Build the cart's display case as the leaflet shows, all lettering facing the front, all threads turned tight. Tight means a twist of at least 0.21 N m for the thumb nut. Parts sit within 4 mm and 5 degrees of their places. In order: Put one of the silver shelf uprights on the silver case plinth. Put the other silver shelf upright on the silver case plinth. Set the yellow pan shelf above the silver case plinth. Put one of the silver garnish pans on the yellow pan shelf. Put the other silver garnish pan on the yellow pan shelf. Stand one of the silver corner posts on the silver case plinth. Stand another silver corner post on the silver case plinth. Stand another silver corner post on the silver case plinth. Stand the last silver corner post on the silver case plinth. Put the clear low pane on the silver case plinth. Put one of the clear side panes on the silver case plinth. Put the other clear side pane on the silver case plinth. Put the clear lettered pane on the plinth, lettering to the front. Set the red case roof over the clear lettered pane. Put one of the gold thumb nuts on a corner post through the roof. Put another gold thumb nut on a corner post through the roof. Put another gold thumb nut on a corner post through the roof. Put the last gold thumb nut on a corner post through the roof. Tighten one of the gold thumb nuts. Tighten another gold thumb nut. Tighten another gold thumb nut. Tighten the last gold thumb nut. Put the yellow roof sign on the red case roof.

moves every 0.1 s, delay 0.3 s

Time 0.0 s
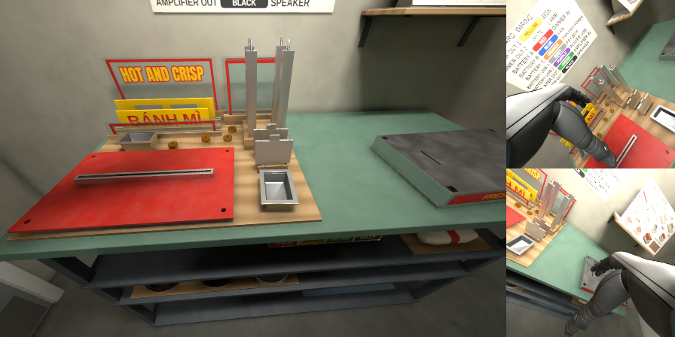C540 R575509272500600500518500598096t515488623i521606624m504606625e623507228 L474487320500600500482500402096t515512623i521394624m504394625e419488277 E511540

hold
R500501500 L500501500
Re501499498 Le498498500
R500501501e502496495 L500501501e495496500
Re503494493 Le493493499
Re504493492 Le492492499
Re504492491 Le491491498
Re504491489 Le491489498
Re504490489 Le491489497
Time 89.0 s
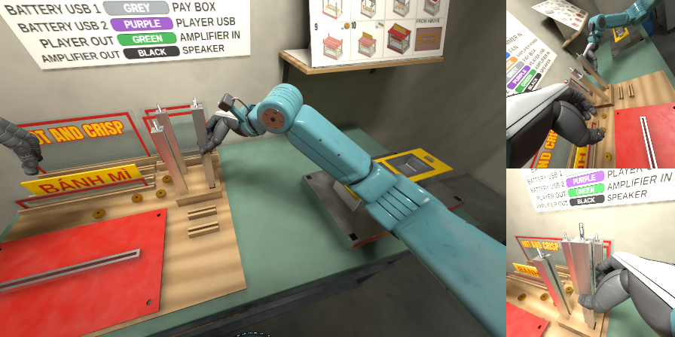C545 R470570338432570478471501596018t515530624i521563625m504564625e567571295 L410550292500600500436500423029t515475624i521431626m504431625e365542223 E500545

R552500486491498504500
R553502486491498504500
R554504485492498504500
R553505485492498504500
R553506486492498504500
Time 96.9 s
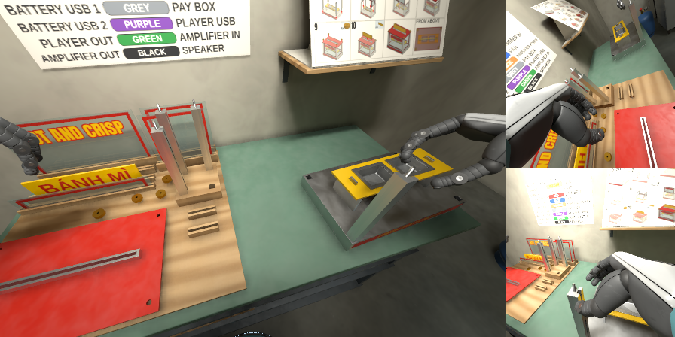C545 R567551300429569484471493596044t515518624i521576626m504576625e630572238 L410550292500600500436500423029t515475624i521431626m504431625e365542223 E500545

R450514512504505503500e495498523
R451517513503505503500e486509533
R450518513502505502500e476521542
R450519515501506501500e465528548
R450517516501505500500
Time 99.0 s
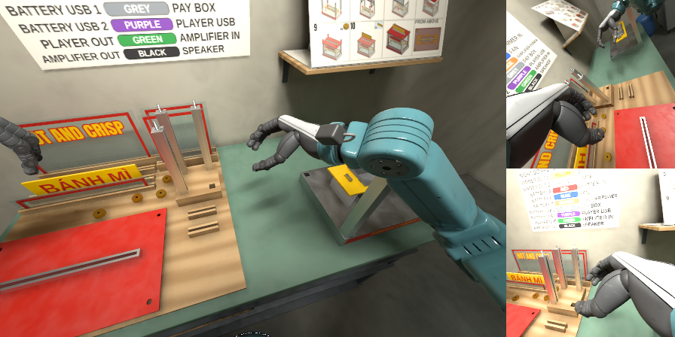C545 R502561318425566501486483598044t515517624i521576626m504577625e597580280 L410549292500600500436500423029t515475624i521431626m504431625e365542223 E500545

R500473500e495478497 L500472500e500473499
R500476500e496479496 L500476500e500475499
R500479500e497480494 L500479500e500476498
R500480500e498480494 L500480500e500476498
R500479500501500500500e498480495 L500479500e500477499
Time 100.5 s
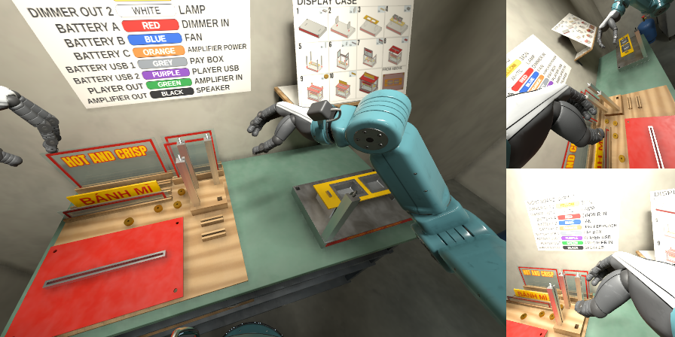C545 R501561330425566501486483597044t515517624i521576626m504577625e592584285 L410549304500600501436501423029t515475624i521431626m504431625e366539232 E500545

R500498500e498498496 L500498500
hold
hold
hold
hold
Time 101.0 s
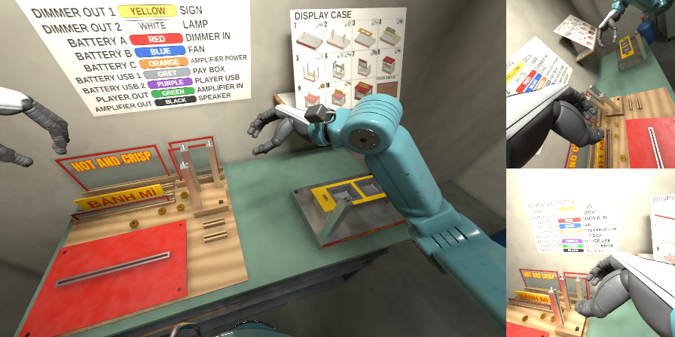C545 R501563332425566500486483598044t515517624i521576626m504577625e590585284 L410551306500600500436500423029t515475624i521431626m504431625e366538233 E500545

R489510504499499498500
R477521510498498496500
R468529513498498494500
R465532514498498493500
R465533513498497493500
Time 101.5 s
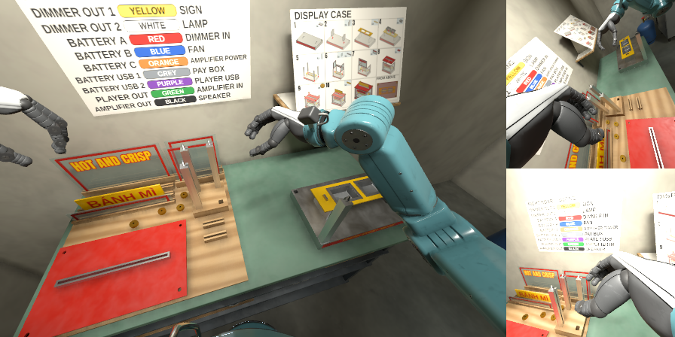C545 R498566334426568499484485598044t515517624i521576626m504577625e589585284 L410551306500600500436500423029t515475624i521431626m504431625e365538233 E500545

R465533513498497493500
R465534513498498493500
R464534512498498493500
R464534512499498493500
R465534511499499493500 L500500500
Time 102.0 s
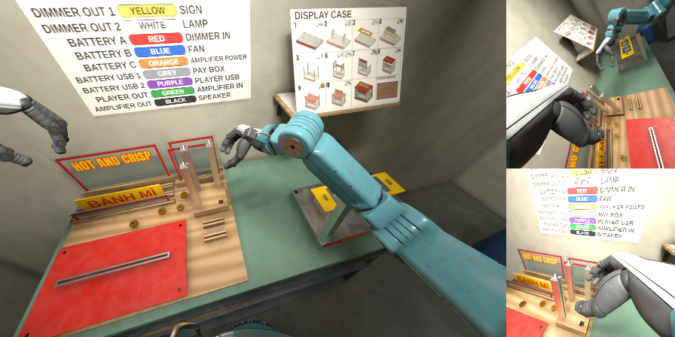C545 R480584340436576492478491597044t515517624i521576626m504577625e574586289 L410551306500600500436500423029t515475624i521431626m504431625e366538233 E500545

R464534510499499493500e466492504
R465533509499499493500e469484508
R470529508499499494500e475480510
R478522506499500496500e481481509
R489512504500500498500e490488505
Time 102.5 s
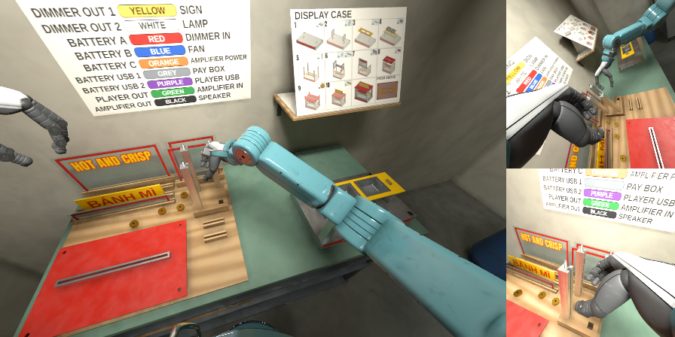C545 R461603346447584488473497596044t515517624i521576626m504577625e556584291 L410551306500600500436500423029t515475624i521431626m504431625e366538233 E500545

hold
R500500500
hold
hold
hold
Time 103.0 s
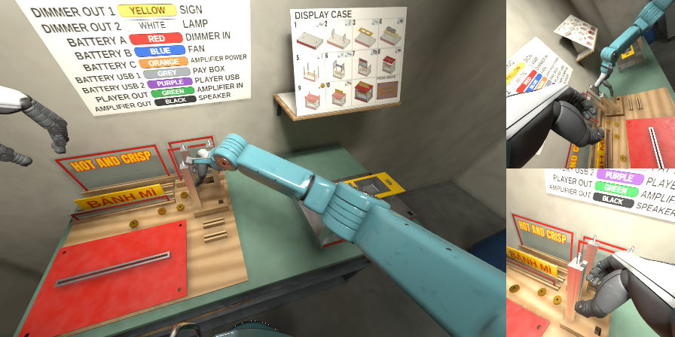C545 R454611348452587487473500596044t515517624i521576626m504577625e547577294 L410551306500600500436500423029t515475624i521431626m504431625e366538233 E500545

R495508499t500503500i500497500m500497500e497498500
R491517498i500498500m500499500e493497500
R489520497t501509499i500494499m500497500e491496500
R489519497t500503500i500497500m500497500e491496500
R490518498t500506499i500495499e490496500
R491516498t499498500i500500501e490496499
R495509499i500501500
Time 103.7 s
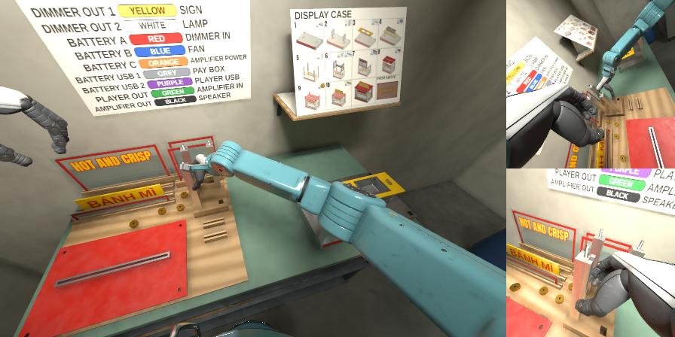C545 R450616347452587486473500596038t515521624i521574625m504575625e545576294 L410551306500600500436500423029t515475624i521431626m504431625e366538233 E500545

hold
hold
Rt500502500i500497500m500498500
Rt500504500i500496500m500495500
Ri500496500
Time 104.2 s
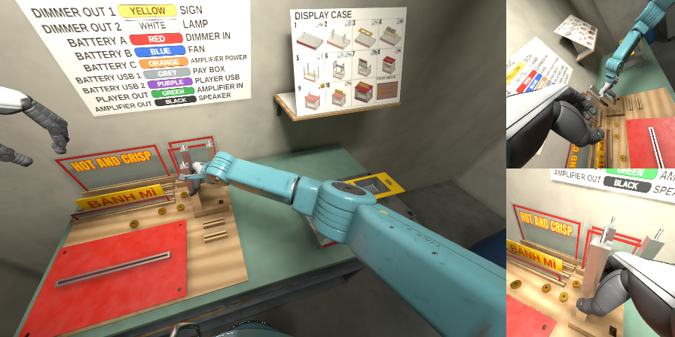C545 R447623346452587487473500596035t515522624i521572625m504572625e541574294 L410551306500600500436500423029t515475624i521431626m504431625e366538233 E500545

Rt500504500i500496500m500495500
Rt500503500i500496500m500495500
Rt500503500i500496500m500495500
Rt500503500i500495500m500495500
Rt500499500i500495500m500501500
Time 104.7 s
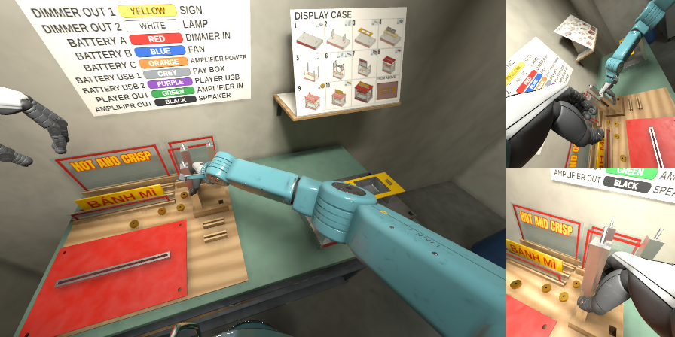C545 R447623346452587487473500596025t515526624i521567625m504566625e541574294 L410551306500600500436500423029t515475624i521431626m504431625e366538233 E500545

Rt500502500i500499500m500499500
Rt501510497i500495498m500497498
Rt502519495i500491497m500494498
Rt502520494i500489496m500493497
Ri499488496
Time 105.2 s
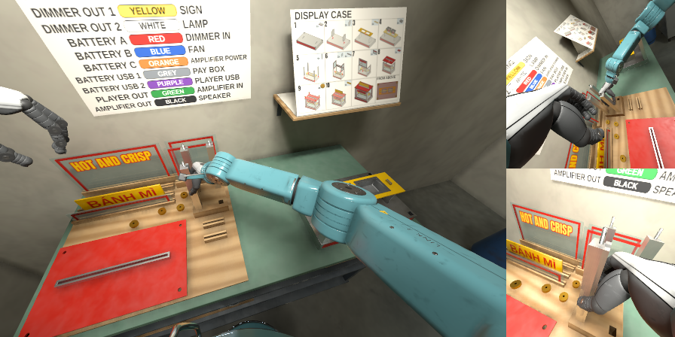C545 R447623346452587487473500596022t515526624i521563626m504564625e541574294 L410551306500600500436500423029t515475624i521431626m504431625e366538233 E500545

Rm501492498
hold
hold
R500486500e504488507
R500472499e508475513
R503465498498498500500e511470515
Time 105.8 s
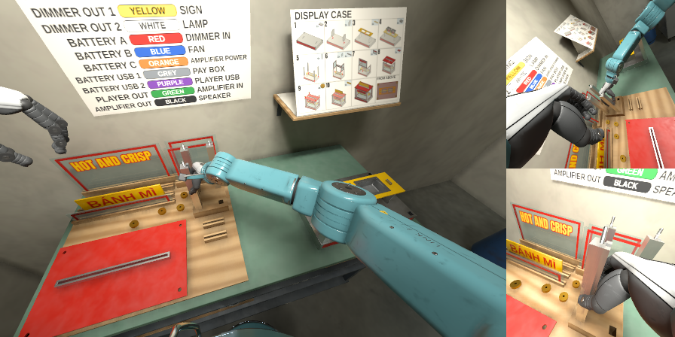C545 R447623346452587487473500596019t515529624i521563625m504563625e541575294 L410551306500600500436500423029t515475624i521431626m504431625e366538233 E500545

R508465497497496500500e515476512
R519463492495492500500e526484510
R530462487493488500500e536487509
R539464484492486500500
R542466483492486500500
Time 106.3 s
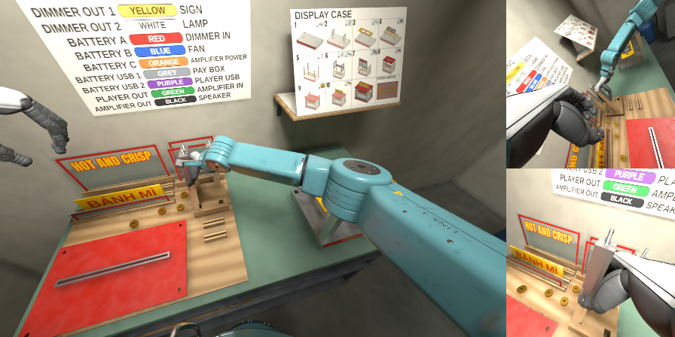C545 R448610345452586484470501595019t515529624i521562625m504563626e546564299 L410551306500600500436500423029t515475624i521431626m504431625e366538233 E500545

R543468482492487500500
R544471481493487500500
R544472481493487500500
R543473481493488500500
R538477483494489500500
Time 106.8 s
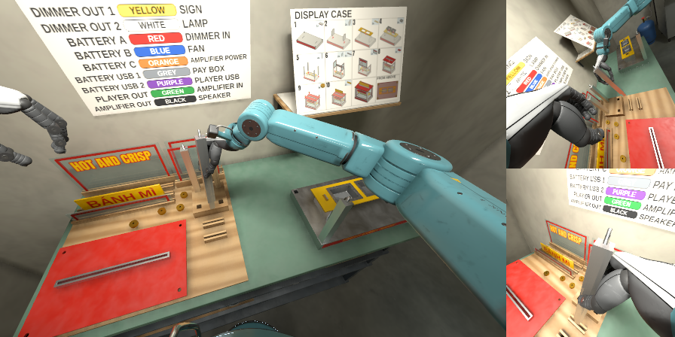C545 R468591336458583463450513585018t515529624i521562625m504562626e567558302 L410551306500600500436500423029t515475624i521431626m504431625e366538233 E500545

R533481485495491500500
R526484488496493500500e518493495
R520488491497494500500e514493496
R514492494498496500500
R509495497498498500500
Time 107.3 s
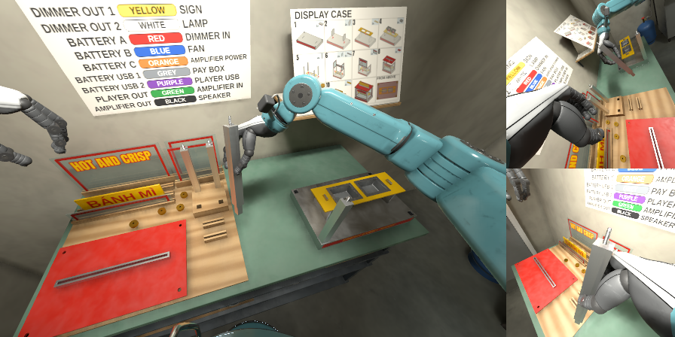C545 R490578326467578447434521572018t515529624i521562625m504562626e583555300 L410551306500600500436500423029t515475624i521431626m504431625e366538233 E500545

R504497499
hold
hold
B500498500
B500493503
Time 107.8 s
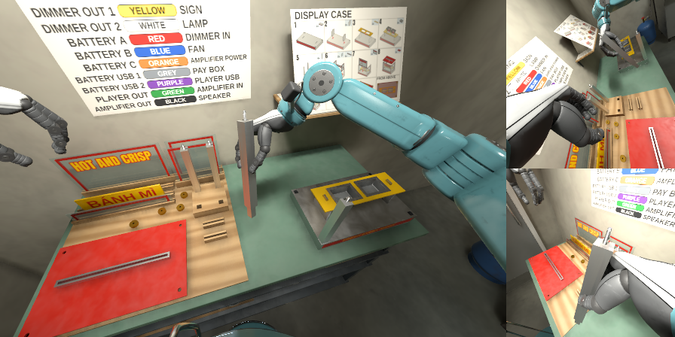C545 R497574323471576442430524567018t515529624i521562625m504562626e588553299 L410551306500600500436500423029t515475624i521431626m504431625e366538233 E500545

B500485508
B500477512
B500470516
B501463519
B501457522
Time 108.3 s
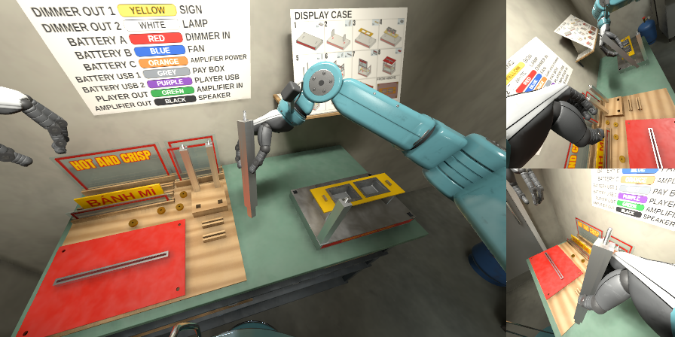C545 R497574323471576442430524567018t515529624i521562625m504562626e588553299 L410551306501600500436500423029t515475624i521431626m504431625e366538233 E500545

B501452526
B502446529
B502441531
B502438533
R501500500 B502435534
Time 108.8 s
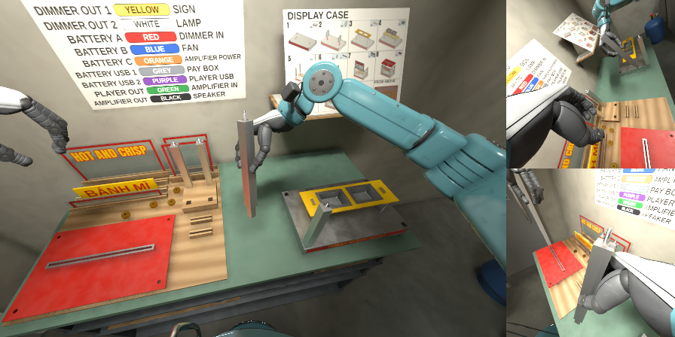C545 R497574323471576442430524567018t515529624i521562625m504562626e588553299 L410551306501600500436500423029t515475624i521431626m504431625e366538233 E500545

B502433535
B502432536
B503431537
B503431537
B502433536
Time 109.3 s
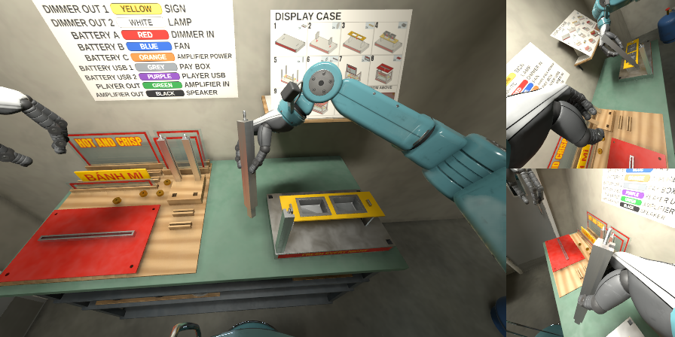C545 R497574323471576442430524567018t515529624i521562625m504562626e588553299 L410551306500600500436500423029t515475624i521431626m504431625e366538233 E500545

B502435534
B502438533
B502441531
Ri500489496m500492496 B501446529
B501451526
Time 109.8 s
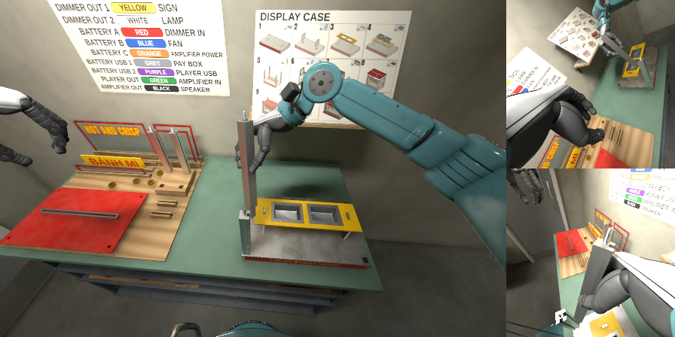C545 R497574323471576442430524567018t515529624i521562625m504562626e588553299 L410551306500600500436500423029t515475624i521431626m504431625e366538233 E500545

B501457523
B501463519
B501470516
B500477512
B500484508
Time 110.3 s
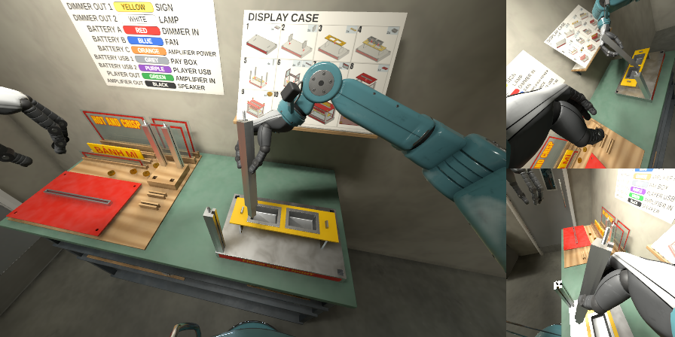C545 R497574323471576442430524567018t515529624i521562625m504562625e587553299 L410551306500600500436500423029t515475624i521431626m504431625e365538233 E500545

B500492505
hold
hold
hold
hold
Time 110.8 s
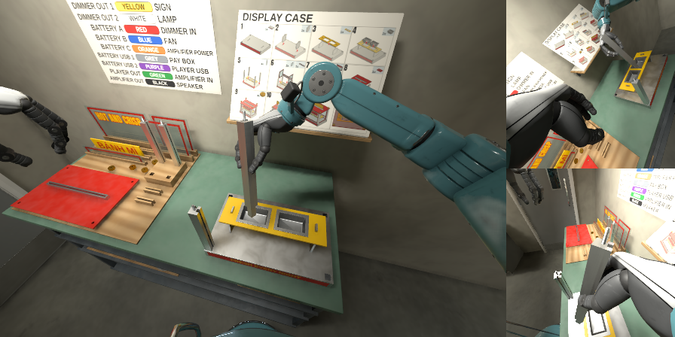C545 R496574323471576442430524567018t515529624i521562625m504562625e587553299 L410551306500600500436500423029t515475624i521431626m504431625e365538233 E500545

hold
R512510495498496500500
R524521489495492500500
R533528485493489500500
R537530484493488500500
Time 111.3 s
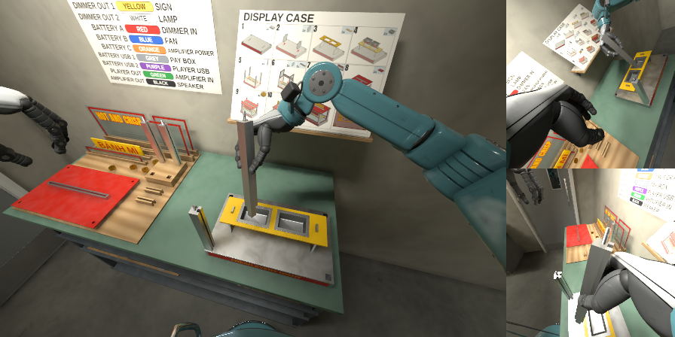C545 R497574323471576442430524567018t515529624i521562625m504562625e588553299 L410551306500600500436500423029t515475624i521431626m504431625e365538233 E500545

R538532483493487499500
R537532482493487499500
R537532483493488500500
R537531483494488500500
R536530484494488500500
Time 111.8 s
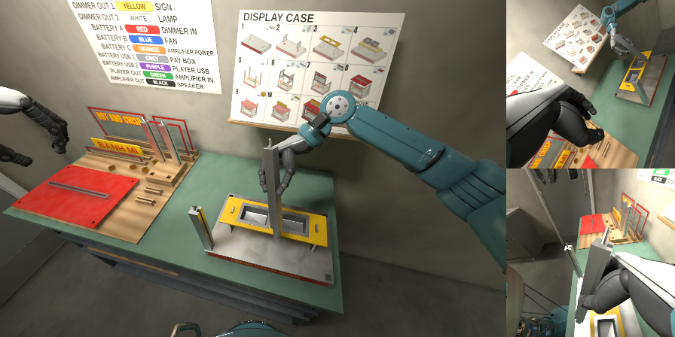C545 R514588315483569430419530549018t515529624i521562625m504562625e597562292 L410551306500600500436500423029t515475624i521431626m504431625e366538233 E500545

R534529486494489500500e509507490
R530525488495491500500
R525521490496492499500
R520517492497494499500
R515513495498495500500
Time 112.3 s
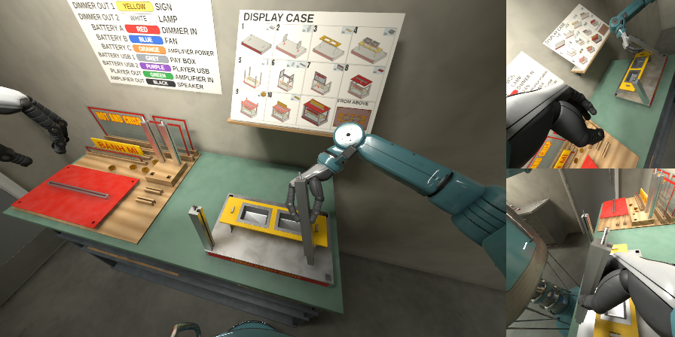C545 R534605306499560420410535527018t515529624i521562625m504562625e603569285 L410551306500600500436500423029t515475624i521431626m504431625e366538233 E500545

R510509496
R506505498500498500500
hold
hold
hold
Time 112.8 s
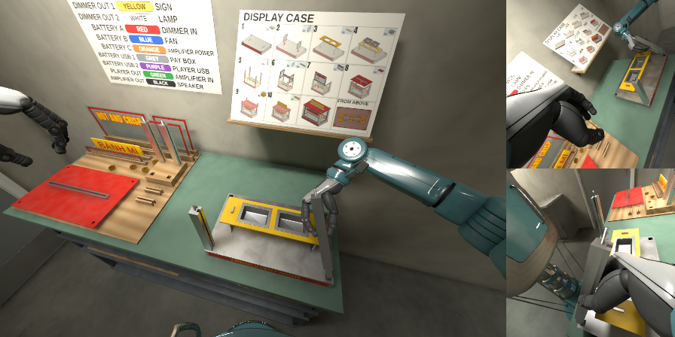C545 R545613302508556418408536516018t515529624i521562625m504562625e605572283 L410551306500600500436500423029t515475624i521431626m504431625e366538233 E500545

R500500500
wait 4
R499499500
R498499500
hold
hold
hold
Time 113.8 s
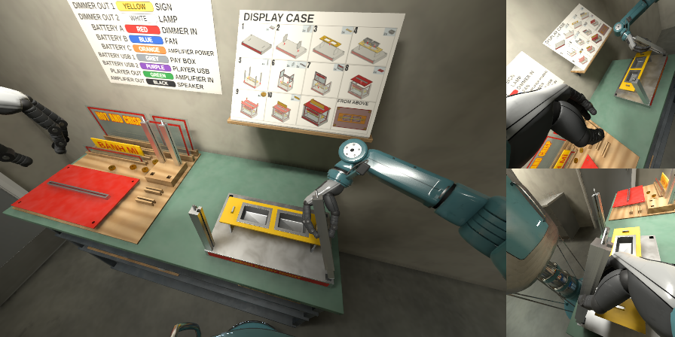C545 R545614302509557418408536515018t515529624i521562625m504562625e605572282 L410551306500600500436500423029t515475624i521431626m504431625e366538233 E500545

R499503499500498500500
R499506499500497500500
R499507499
R500507499
R501507499
R500506500
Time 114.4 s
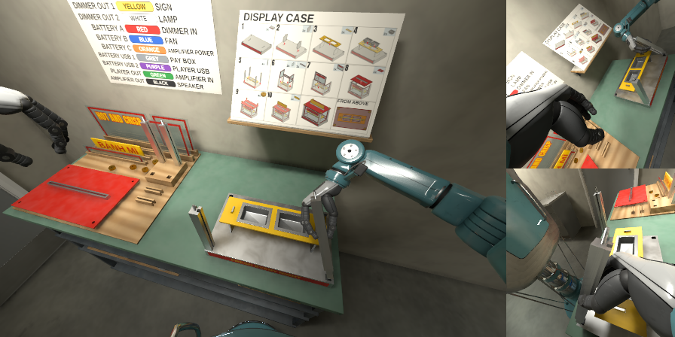C545 R545615302510557418407536513018t515529624i521562625m504562625e604572283 L410551306500600500436500423029t515475624i521431626m504431625e366538233 E500545

R498503503
R497501505
R498499504502500501500
R500497500505500503500
R505495492509500506500
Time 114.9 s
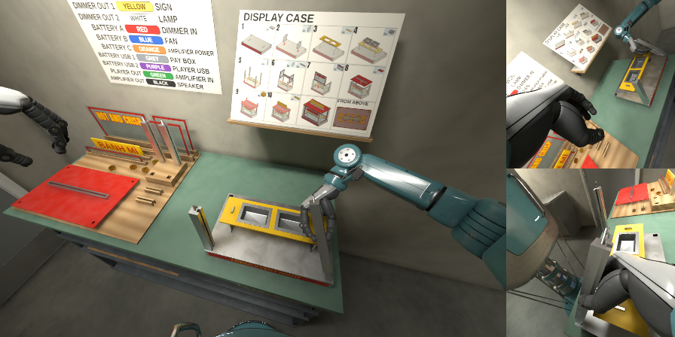C545 R544618302511557418407536513018t515529624i521562625m504562625e603574283 L410551306500600500436500423029t515475624i521431626m504431625e366538233 E500545

R510493484513500508500
R513492479516500509500
R513493478516500510500
R514495477515500510500
R514497477514500510500
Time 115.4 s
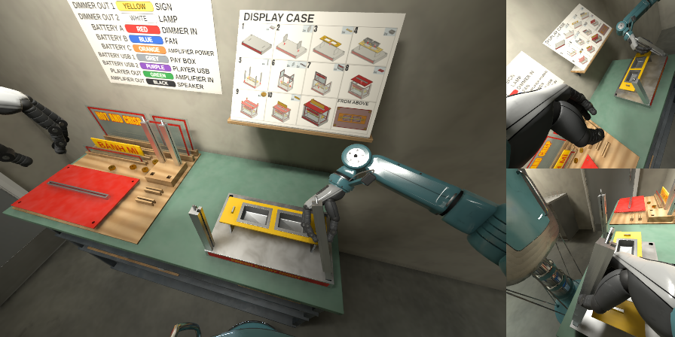C545 R546617300506567426405527516018t516529624i521563625m504562625e610573278 L410551306500600500436500423029t515475624i521431626m504431625e366538233 E500545

R513501478513500508500t500519494i500489497m500493497
R511503482511500506500
R507503490506500504500
R502501497
hold
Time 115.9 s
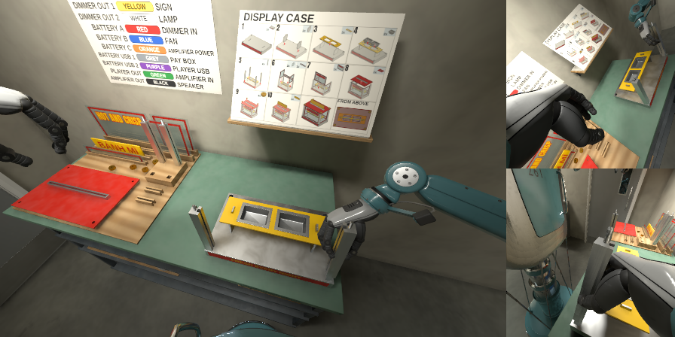C545 R553615289493585448402505521018t516529624i521562625m504562625e626567258 L410551306500600500436500423029t515475624i521431626m504431625e366538233 E500545

hold
hold
R501506499
R502512498501500501500
R502515498
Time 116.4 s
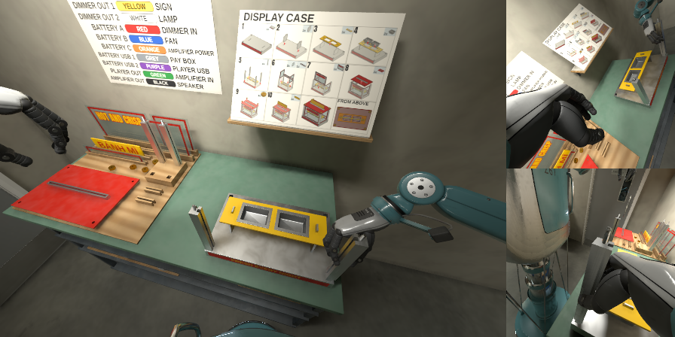C545 R554616286490587452402500521018t516529624i522563625m504562625e629564254 L410551306500600500436500423029t515475624i521431626m504431625e366538233 E500545

R502514498501501501500t500514496i499492497m500495498
R501508499t500505499i500497499m500498499
Rt500499500i500501500m500501500
Rt500499500i500501500m500501500
Rt500498500i500502500m500502500
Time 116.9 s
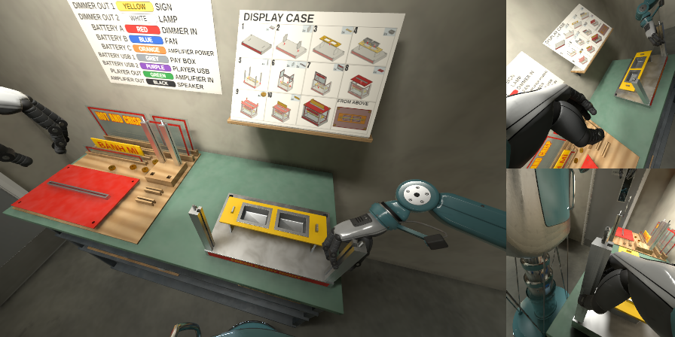C545 R555622286488588453402498521019t515529624i522563625m504563625e629566253 L410551306500600500436500423029t515475624i521431626m504431625e366538233 E500545

Rt500498500i500502500m500502500
Rt500494500i500507500m500507500
Rt500494500i500507500m500507500
Rt500496500
hold
R500498501i499501500
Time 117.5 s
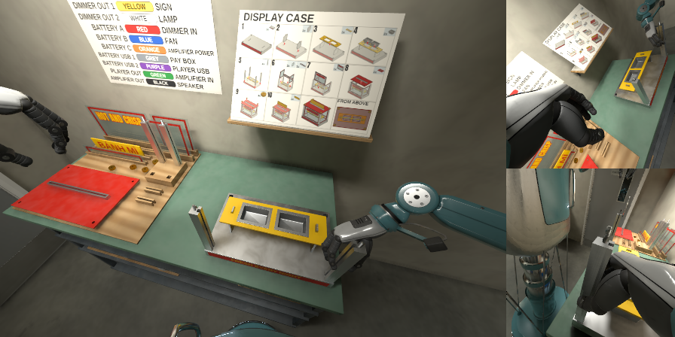C545 R555622286488588454402498522026t515525624i522567625m504567625e629566252 L410551306500600500436500423029t515475624i521431626m504431625e366538233 E500545

R502486507e501493504
R504473514501500500500t500498500i500503500m500503500
R504464519503498501500t500496500i500504500m500504500
R502459519506497501500
R500453514509495501500
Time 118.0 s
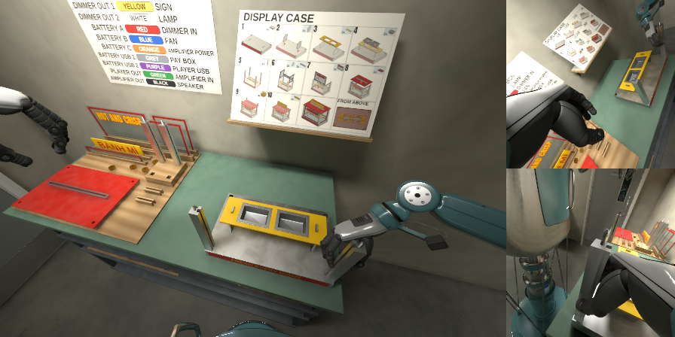C545 R555620287488588454402498522036t515521624i521572625m504572625e629565253 L410551306500600500436500423029t515475624i521431626m504431625e366538233 E500545

R500449507511493502500
R502447499512492502500
R504447492511492502500
R505448486511492502500
R506450482510492501500
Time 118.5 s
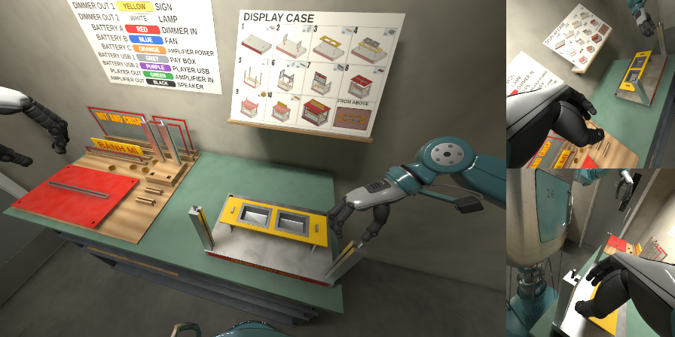C545 R556597295489593465401494514043t515517624i521576625m504576625e630559256 L410551306500600500436500423029t515475624i521431626m504431625e366538233 E500545

R507451479510492501500
R507452477510492501500
R507453475510493502500
R508455475509493502500
R507462478508494501500
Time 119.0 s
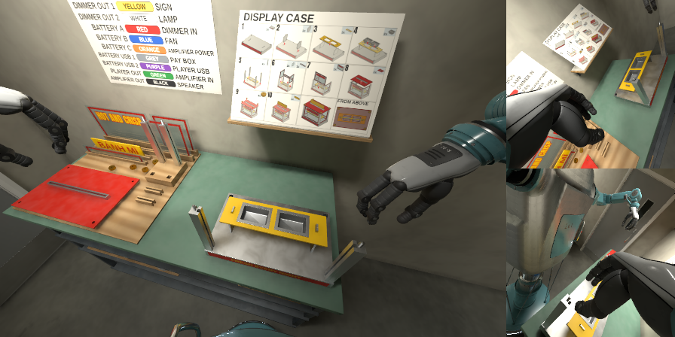C545 R559569288490598484401490497043t515517624i521576625m504576625e633548251 L410551306500600500436500423029t515475624i521431626m504431625e366538233 E500545

R505471482506495501500
R503484490
hold
R500500500500500500500
hold
